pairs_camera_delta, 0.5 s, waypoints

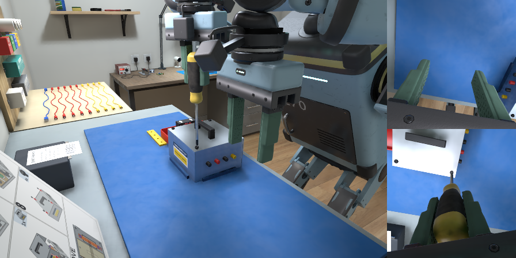R 6 -104 502, 3 91 42, 80 23 -55, 29. L 82 21 361, 1 92 40, -48 -35 81, 55. Base. Camera 365, -1 -92 -40

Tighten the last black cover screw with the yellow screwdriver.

R: position x=+0 y=+9 z=+3 rotation rx=+0.5 ry=+40.3 rz=+17.6 grip=-29 | L: position x=+0 y=+0 z=+0 | base forward=+0 left=+0 turn_left=+0.0
